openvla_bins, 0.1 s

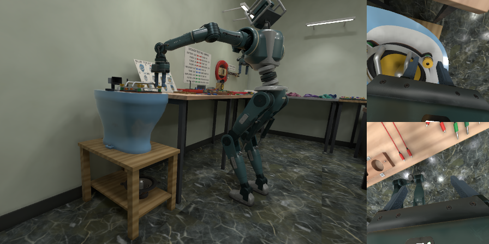R 585 -482 1802, -4 98 18, 74 -8 66, 110. L -143 -226 1122, -5 98 18, 80 15 -59, 45. Base. Camera 846, 5 -98 -18

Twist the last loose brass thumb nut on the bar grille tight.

128 128 128 128 128 128 255 129 114 125 128 128 128 105 128 128 128
